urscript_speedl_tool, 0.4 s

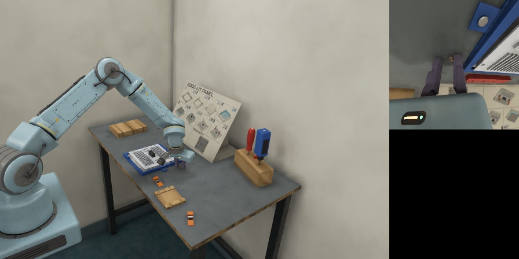R -45 663 1033, 9 98 19, -89 -1 46, 22. Base. Camera 1481, 2 43 90, 100 -4 0

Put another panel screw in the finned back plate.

speedl(in_tool([0.001, -0.001, 0.011, 0.00, 0.00, 0.01]), a=5)
rq_move(178)
set_base([0.000, 0.000, 0.000])
